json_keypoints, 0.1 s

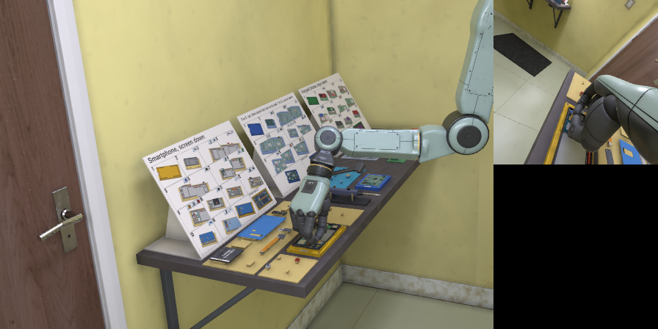R 455 289 25, 0 -1 -100, 9 100 -1, 0, tips 22 46 129, 25 66 131, 8 54 76, -13 51 68. Base. Camera -142 1501 649, 52 -80 -29, -85 -52 -9
{"arm": {"points": [455.6, 289.6, 144.6, 454.1, 278.8, 24.7, 455.9, 298.7, 24.6], "thumb": [22.4, 45.8, 128.7], "index": [25.2, 65.5, 130.7], "middle": [8.3, 54.1, 76.5], "ring": [-13.4, 51.3, 68.0]}, "base": [0.0, 0.0, 0.000]}

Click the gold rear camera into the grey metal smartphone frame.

{"arm": {"points": [455.9, 288.8, 144.2, 454.1, 278.8, 24.3, 456.0, 298.9, 24.2], "thumb": [22.9, 49.6, 126.9], "index": [25.8, 61.8, 128.8], "middle": [8.3, 54.2, 76.4], "ring": [-13.3, 51.3, 67.9]}, "base": [-0.2, 0.0, 0.000]}
